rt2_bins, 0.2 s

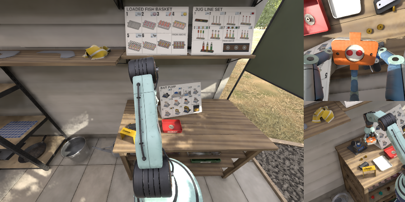R -17 -578 164, 0 0 -100, 76 -65 0, 79, tips 0 -58 146, 46 29 146, -26 15 144. Base. Head -90 38. Camera -26 124 718, 0 -79 -61, -100 0 0

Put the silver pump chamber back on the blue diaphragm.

0 150 104 131 130 128 155 141 128 128 128 128 128 128 128 128 128 128 128 128 128 128
